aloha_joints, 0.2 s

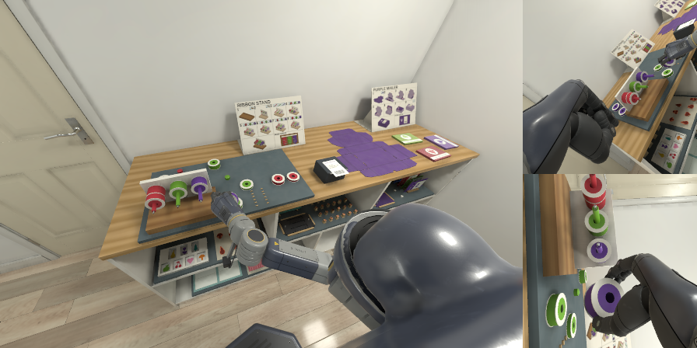R joints 78 25 -116 118 -42 -56 15, 502 -159 133, 68 -49 -54, 73 56 40, 56, tips 15 9 125, 24 80 126, 6 80 126, -10 43 56, -22 42 50. L joints 69 66 -28 87 104 -103 -38, 438 344 348, 24 -35 -91, -52 74 -42, 0, tips 21 -44 80, 18 -47 124, 6 -44 74, -10 -40 66, -22 -39 60. Torso joints 585. Base. Head -33 42. Camera 103 -44 633, 62 -40 -67, -54 -84 0
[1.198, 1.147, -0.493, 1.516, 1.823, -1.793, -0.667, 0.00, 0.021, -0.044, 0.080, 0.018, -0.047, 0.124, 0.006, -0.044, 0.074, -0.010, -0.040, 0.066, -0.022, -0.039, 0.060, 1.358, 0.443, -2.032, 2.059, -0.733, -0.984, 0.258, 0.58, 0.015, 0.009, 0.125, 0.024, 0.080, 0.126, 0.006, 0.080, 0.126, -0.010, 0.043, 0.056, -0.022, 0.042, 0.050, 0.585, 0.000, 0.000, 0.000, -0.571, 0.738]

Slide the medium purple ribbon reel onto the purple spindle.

[1.198, 1.147, -0.493, 1.516, 1.822, -1.793, -0.667, 0.00, 0.021, -0.044, 0.081, 0.017, -0.048, 0.124, 0.006, -0.043, 0.074, -0.010, -0.040, 0.066, -0.022, -0.039, 0.060, 1.377, 0.438, -2.152, 1.977, -1.021, -0.894, 0.478, 0.43, 0.016, 0.030, 0.122, 0.023, 0.070, 0.125, 0.006, 0.069, 0.123, -0.010, 0.043, 0.056, -0.022, 0.042, 0.050, 0.585, 0.000, 0.000, 0.000, -0.571, 0.738]
